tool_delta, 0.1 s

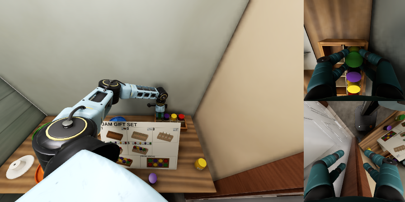R 310 209 -68, 0 100 0, -77 0 64, 45, tips 19 -31 131, 19 30 131, -19 30 131, -19 -30 131. L 58 635 478, 0 100 0, 5 0 100, 20, tips 19 18 130, 19 -19 131, -19 -19 130, -19 18 131. Base. Head 40 45. Camera 706, 0 71 71, 100 0 0

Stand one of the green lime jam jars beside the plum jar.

R500500500500500500499t500500500i500500500m500500500r500500500 L500500501500500500502t500502500i500498500m500498500r500502500 B500500500
